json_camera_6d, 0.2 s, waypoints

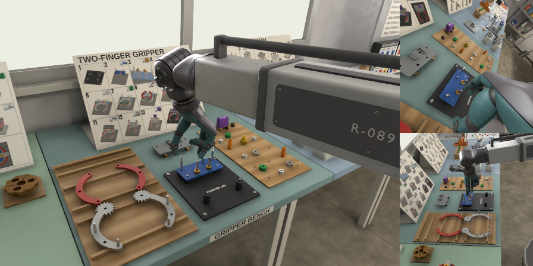R -28 47 765, -30 90 30, 82 9 57, 60, tips 15 10 122, 24 89 123, 6 82 123, -8 31 78, -18 32 70. Base. Camera 510, 5 -88 -48
{"arm": {"position": [-0.028, 0.047, 0.765], "rotation": [-0.484, -0.421, 0.767, 0.820, 0.085, 0.565], "gripper": 0.060, "thumb": [0.015, 0.010, 0.122], "index": [0.024, 0.089, 0.123], "middle": [0.006, 0.082, 0.123], "ring": [-0.008, 0.031, 0.078], "little": [-0.018, 0.032, 0.070]}, "base": [0.000, 0.000, 0.000]}

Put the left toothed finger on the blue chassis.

{"arm": {"position": [-0.043, 0.050, 0.750], "rotation": [-0.668, -0.372, 0.644, 0.700, -0.022, 0.713], "gripper": 0.045, "thumb": [0.015, 0.016, 0.122], "index": [0.024, 0.079, 0.123], "middle": [0.006, 0.071, 0.123], "ring": [-0.009, 0.031, 0.077], "little": [-0.018, 0.032, 0.070]}, "base": [0.000, 0.000, 0.000]}
